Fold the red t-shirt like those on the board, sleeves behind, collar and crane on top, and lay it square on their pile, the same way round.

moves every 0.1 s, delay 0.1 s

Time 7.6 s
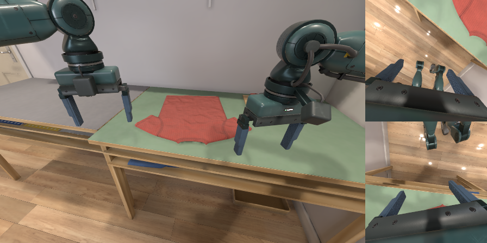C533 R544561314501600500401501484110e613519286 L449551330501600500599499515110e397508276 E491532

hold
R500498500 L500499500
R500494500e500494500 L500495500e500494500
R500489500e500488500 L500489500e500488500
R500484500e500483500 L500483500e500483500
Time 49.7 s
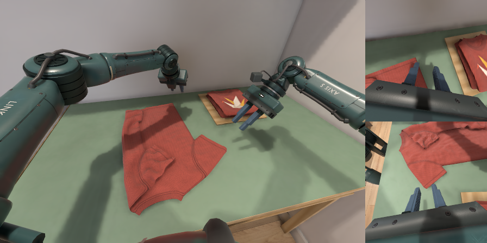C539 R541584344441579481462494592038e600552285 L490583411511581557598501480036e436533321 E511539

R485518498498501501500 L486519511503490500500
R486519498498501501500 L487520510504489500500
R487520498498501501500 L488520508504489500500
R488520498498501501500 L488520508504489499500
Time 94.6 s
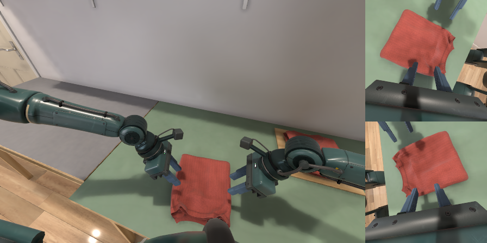C539 R535611311453587511533506594042e622554260 L496611320548588493495495400042e401534309 E511539

R504503535496495496500 L511502534498505505500
R504504534497495496500 L511504533498505505500
R503506532497496496500 L510506532499504504500
R503508530497496497500 L510507529500504504500e525505511
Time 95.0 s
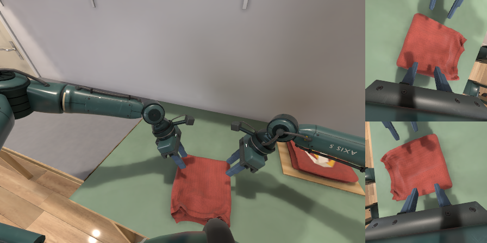C539 R537613326457590503527509596042e614555272 L501612334541590487488491401042e412537316 E511539

R502509526497496497500 L509509526499504504500e526503510
R502511522498496496500 L508510523499504504500e525508509
R502512518498496496500 L506512518499504504500e522510507
R501513514498497497500 L504513514500503504500
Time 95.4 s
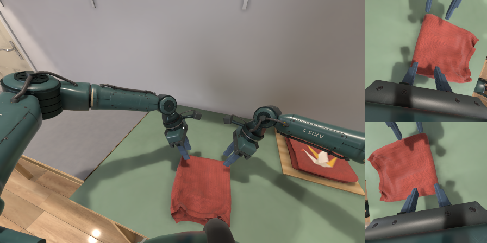C539 R538617337462592496521512597042e605556280 L505617344534592482482488402042e423541320 E511539

R501513511498498498500 L503512511500502503500
R501512508 L503512508
R500512505 L502511505
R500510502 L501510502
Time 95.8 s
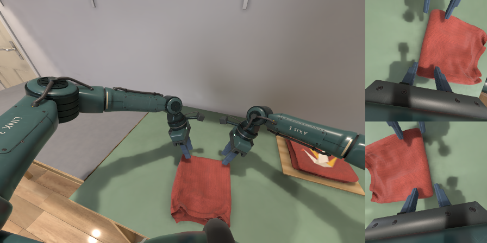C539 R538622340464593494519514597042e601558283 L506622348531593481480487403042e428544321 E511539

R500506501 L500506501
L500502500
hold
hold
R500504498 L500503500
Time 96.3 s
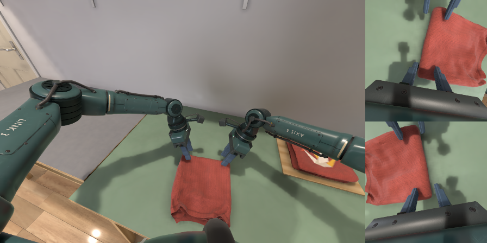C539 R538624341464593494519514597042e601559283 L506623348531593482481487403042e428545321 E511539

R499509497 L501507500
R499511497 L501510500
R499509498501500500500 L501511500
R499507498 L501510500
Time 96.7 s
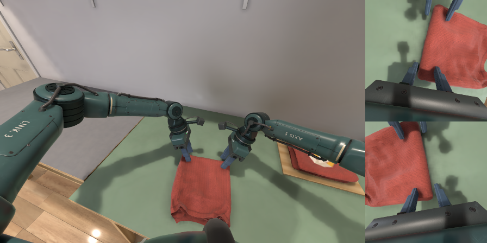C539 R537628339464593495519513597042e601561282 L506627348531593482480487403042e429547321 E511539

R500505498 L501508499
R500503499 L500504500
R500501500
L500500500
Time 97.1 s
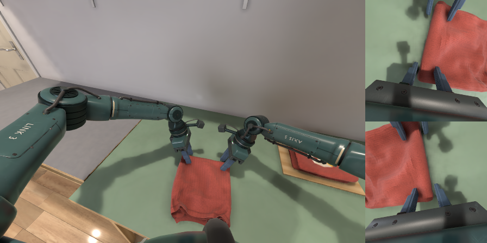C539 R537629339464593495519513597042e601562282 L506629348531593482481488403042e430549321 E511539

hold
L500501500
R500502500 L500502500
R500504500 L500504500
R500506500 L500505500
R500505500 L500505500
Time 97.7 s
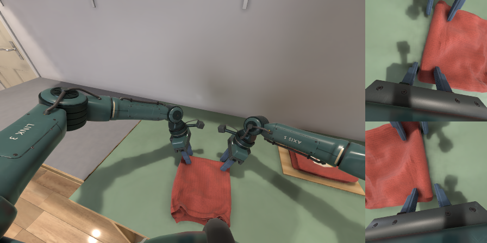C539 R537631339464593495519513597042e600563282 L506631348531593482481488403042e430550321 E511539

R500503500
R500502500 L500502500
L500501500
hold
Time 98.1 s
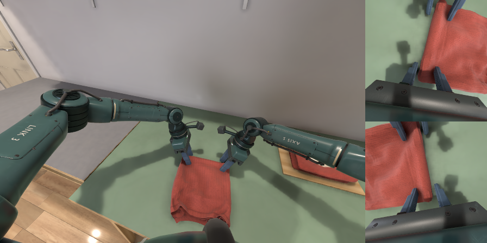C539 R537631339464593495519513597042e600563282 L506632348531593482481487403042e430550321 E511539

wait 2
R500502500 L500502500e503497501
R500503500 L500503500e503497501
Le500502500
R500503500
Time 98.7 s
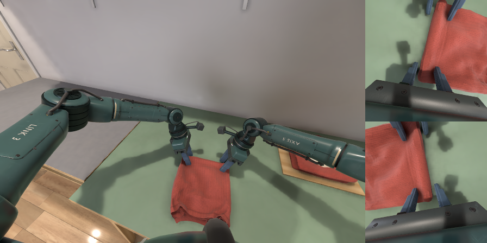C539 R537632339464593495519513597042e600563282 L506632348531593482480488403042e431550321 E511539

hold
hold
L500503500
L500504500
hold
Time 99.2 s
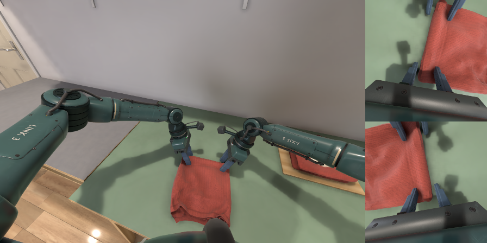C539 R537632339464593495519513597042e600563282 L506632348531593482481487403042e431550321 E511539

hold
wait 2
R500503498500500500487 L500503499500500500487
R500503497 L500503497
R500503497 L500503496
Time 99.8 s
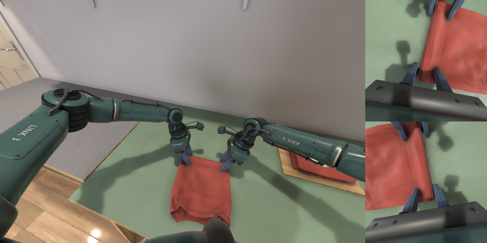C539 R537631339463593494519513597030e600563282 L506632348531593482481487403042e431550321 E511539

R500503498501500499497 L499503496
R500503498
hold
hold
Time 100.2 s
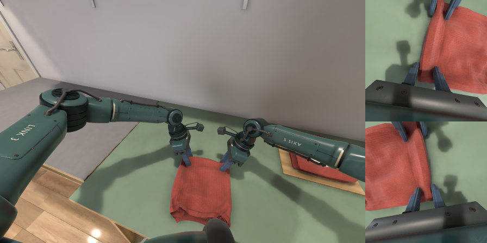C539 R537631338464593495519512597027e601563282 L506632346531593481480487403030e430550321 E511539

L500503501500500500497
hold
hold
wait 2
R500504498499500500490 L499503499501500500490
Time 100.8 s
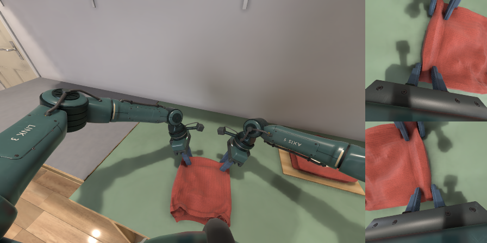C539 R537631338464593495519512597027e601563282 L506632346531593481480487403027e430550321 E511539

R500504496499500500490 L499503498501500500490
R500503496500500500490 L499504497500499500495
R500504497 L499504497
hold
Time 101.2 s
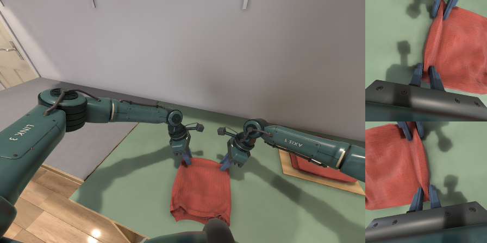C539 R537631337463593495519513597015e602563281 L506632345532593482481487403017e429550321 E511539

L499504498
R501504498
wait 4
R500504498499500499492 L499504499500501501492
R500504498499500499492 L499504498500501501492
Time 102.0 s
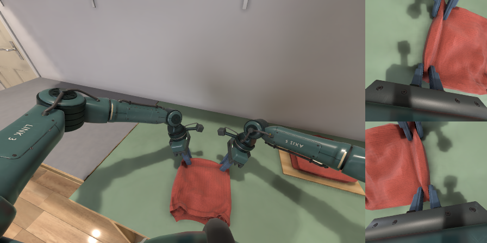C539 R537631337463593495519512597015e602563281 L506632345532593482481487403016e429550321 E511539

R501504498500500499492 L499504498500500501492
R501505497500500500495 L499504498500500500495
R501505498499500500495 L499504498500500500495
L499505499
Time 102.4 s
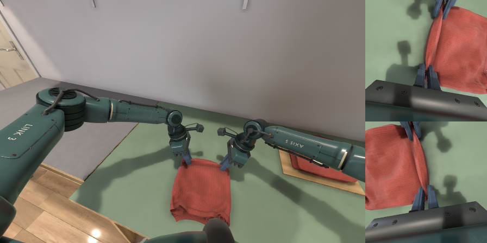C539 R536631336463593496519512597009e602563281 L506632345532593482481488403007e428549321 E511539

hold
hold
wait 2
R501501498501500499500 L499500498501500500500
R500496497503500499500 L499496497503500500500e496492500
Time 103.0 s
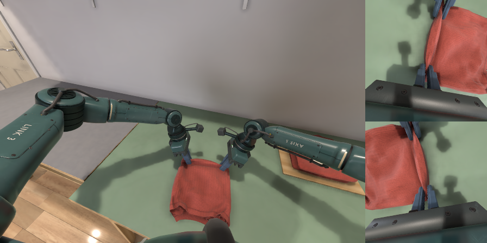C539 R536630336464593496519512597008e602562281 L506631344532593483481489403007e428549320 E511539

R500492497504500499500 L499492497504500500500e495488500
R500489498505500499500e507490497 L499488498504500500500e493486500
R500486499505500498500 L500485498505500499500e493487499
R500484500505500498500 L500483497506500499500e491486499
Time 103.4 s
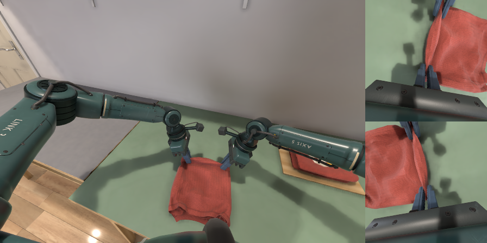C539 R536626335465594503519504598008e606559279 L505626343533594489481495402007e425543320 E511539

R500483499506500499500e504495498 L499482497506500499500e491484498
R500481499506500499500e509492494 L499481498506500499500e491483498
R500479499507500499500e508488496 L499480498506500498500e492483497
R501478500507500498500 L500478499506500498500
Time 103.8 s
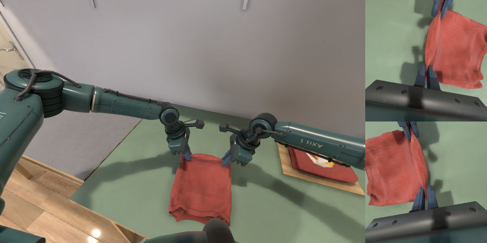C539 R536618335467594511519495598008e609555277 L505618342535594498481505402007e421536319 E511539

R500476500507500498500 L500476499507500499500
R500476501507500499500 L500476500508500499500
R500475502508500499500 L500476500508500499500
R501474502508500498500 L500475501507501498500
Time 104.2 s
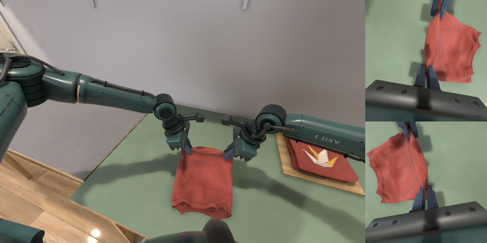C539 R536607335469593522519483597008e612550275 L505607342536593509481517403007e418529317 E511539

R501474503508500498500 L500474503508501498500
R501474505508500498500 L500474504508500499500e495482494
R501474506508500498500 L501474505508500499500
R502474507508500498500 L501474506508500498500
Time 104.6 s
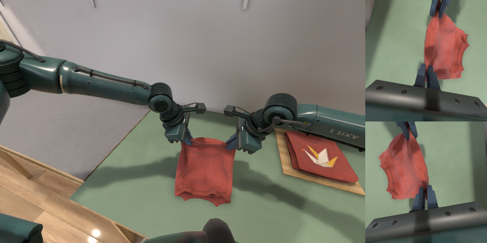C539 R537595337472590533518471594008e613545274 L505596344539590519481528406007e415522314 E511539

R502475508508500498500 L501475508508500498500
R502475510509500498500 L502475510508500499500
R503476512508500498500 L503476512509500499500
R503477514508500498500 L503478514509500498500e499489496
